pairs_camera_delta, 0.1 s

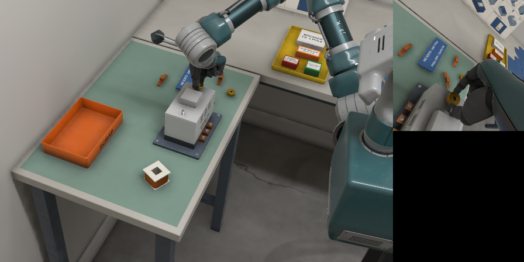R 9 -126 1330, -7 70 71, 37 -64 67, 10, tips 15 27 124, 16 60 125, 7 44 67, -10 40 60, -21 40 54. Base. Camera 977, 7 -70 -71

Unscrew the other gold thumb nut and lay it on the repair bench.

position x=-2 y=-1 z=+0 rotation rx=+1.9 ry=-20.1 rz=-19.8 grip=-10 thumb thumb_x=+1 thumb_y=+19 thumb_z=-6 index index_x=+2 index_y=-15 index_z=-6 middle middle_x=+0 middle_y=+0 middle_z=-2 ring ring_x=+0 ring_y=+0 ring_z=-2 little little_x=+0 little_y=+0 little_z=-2 | base forward=+0 left=+0 turn_left=+0.0
